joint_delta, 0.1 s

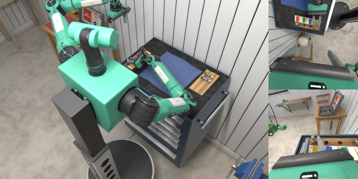R joints 48 8 -72 88 -90 43 -48, 476 247 1034, -17 89 -42, 98 19 1, 28. L joints 114 65 -96 116 -74 100 -39, 488 336 1284, -1 0 -100, -100 1 1, 110. Torso joints 796. Base. Camera -299 -613 2175, 41 46 -79, 68 -73 -7

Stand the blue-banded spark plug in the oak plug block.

R513531511533511516533503 B500500500
